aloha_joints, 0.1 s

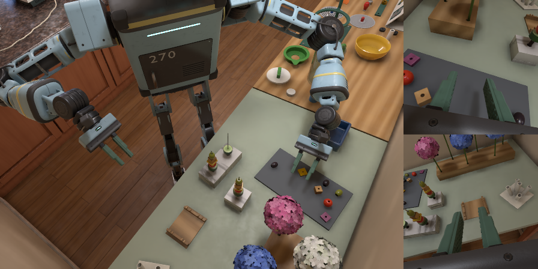R joints 52 77 -36 138 -120 47 28, 449 -242 291, 67 46 -58, 57 -82 0, 24. L joints 70 61 -80 86 133 -22 106, 562 292 80, 54 -64 -54, -78 -63 -4, 41. Torso joints 476. Base. Camera 941 -108 972, -59 11 -80, 28 96 -7
[1.218, 1.059, -1.399, 1.502, 2.323, -0.380, 1.859, 0.37, 0.902, 1.336, -0.621, 2.405, -2.101, 0.825, 0.491, 0.22, 0.476, 0.000, 0.000, 0.000]

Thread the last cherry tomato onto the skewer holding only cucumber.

[1.248, 1.003, -1.400, 1.338, 2.405, -0.379, 1.853, 0.37, 0.900, 1.336, -0.623, 2.404, -2.102, 0.824, 0.491, 0.22, 0.476, 0.000, 0.000, 0.000]
